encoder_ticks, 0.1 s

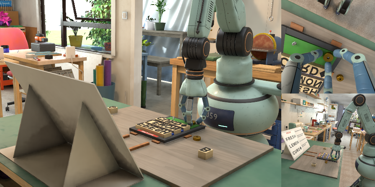R joints -8 19 138 -4 16 -71, 303 45 43, 0 0 -100, 12 99 0, 30, tips 0 -23 147, 20 11 146, -20 12 147. Torso joints 290. Base. Camera 1264 735 412, -69 -68 -23, -70 71 2
1957,2266,3622,2007,2230,1235,30,0,-23,147,20,11,146,-20,12,147,290,0,0,2048

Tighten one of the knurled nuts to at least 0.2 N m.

1956,2266,3622,2001,2229,907,30,0,-23,147,19,11,146,-20,12,147,290,0,0,2048
